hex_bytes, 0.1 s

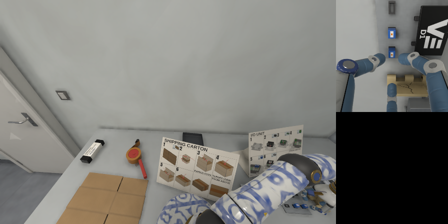R 733 716 187, -2 100 0, 55 1 84, 46, tips 0 -21 147, 18 10 147, -46 26 146. Base. Camera 1631, 0 60 80, 100 0 0

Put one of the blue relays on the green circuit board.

7EE81183C800800800ABB800800800800800800800800800800800800
